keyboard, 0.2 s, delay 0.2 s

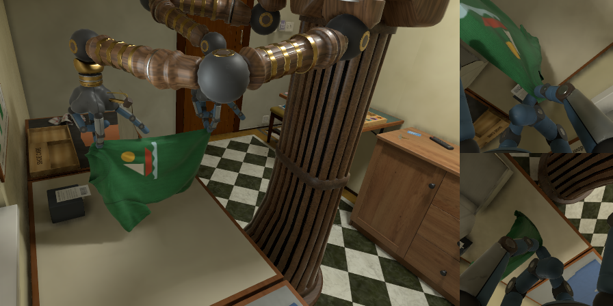R -38 442 1032, 0 100 0, 51 0 -86, 1, tips 0 -7 177, 146 0 157, -1 13 179, 26 0 113. L -360 443 841, 0 100 0, 52 0 -86, 0, tips 0 8 177, 146 0 157, 0 -11 178, 26 0 113. Base. Camera 1568, 4 47 88, 100 -9 0

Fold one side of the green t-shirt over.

R> a7 r2 w11 x1 L> a7 r2 w12
